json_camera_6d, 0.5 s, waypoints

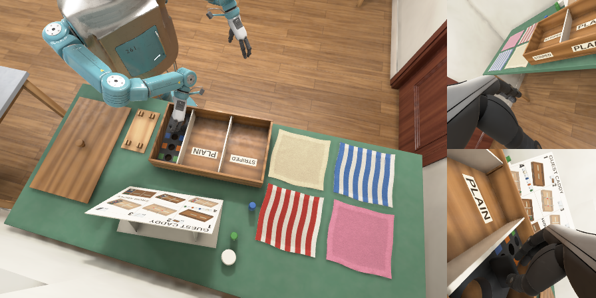R -216 -106 1111, -37 50 78, -3 84 -55, 26, tips 16 26 124, 21 67 125, 4 68 125. L 67 -466 1137, 4 37 93, -61 -72 32, 96, tips 15 12 123, 21 -106 124, 4 -106 125. Base. Camera 1063, -4 -37 -93
{"right": {"position": [-0.216, -0.106, 1.111], "rotation": [0.927, 0.231, 0.296, -0.033, 0.835, -0.549], "gripper": 0.026, "thumb": [0.016, 0.026, 0.124], "index": [0.021, 0.067, 0.125], "middle": [0.004, 0.068, 0.125]}, "left": {"position": [0.067, -0.466, 1.137], "rotation": [-0.789, 0.581, -0.198, -0.613, -0.724, 0.317], "gripper": 0.096, "thumb": [0.015, 0.012, 0.123], "index": [0.021, -0.106, 0.124], "middle": [0.004, -0.106, 0.125]}, "base": [0.000, 0.000, 0.000]}

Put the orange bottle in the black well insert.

{"right": {"position": [-0.230, -0.112, 1.057], "rotation": [0.935, 0.197, 0.294, -0.010, 0.846, -0.534], "gripper": 0.029, "thumb": [0.016, 0.024, 0.125], "index": [0.021, 0.070, 0.125], "middle": [0.004, 0.069, 0.125]}, "left": {"position": [0.067, -0.466, 1.137], "rotation": [-0.789, 0.581, -0.198, -0.613, -0.724, 0.317], "gripper": 0.096, "thumb": [0.015, 0.012, 0.123], "index": [0.021, -0.106, 0.124], "middle": [0.004, -0.106, 0.125]}, "base": [0.000, 0.000, 0.000]}
